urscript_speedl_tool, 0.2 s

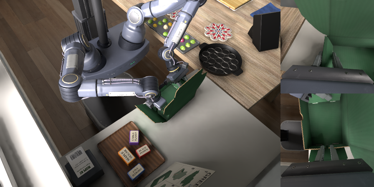R 75 967 604, 19 96 19, 70 0 -71, 19. L 236 1000 737, 52 75 -41, -69 9 -72, 32. Base. Camera 1034, -1 82 58, 100 1 0

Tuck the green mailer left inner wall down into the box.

speedl(in_tool([-0.002, 0.000, 0.000, 0.00, 0.00, 0.00]), a=5) # right
rq_move(203) # right
speedl(in_tool([0.007, -0.005, -0.007, 0.00, 0.00, 0.00]), a=5) # left
rq_move(205) # left
set_base([0.000, 0.000, 0.00])
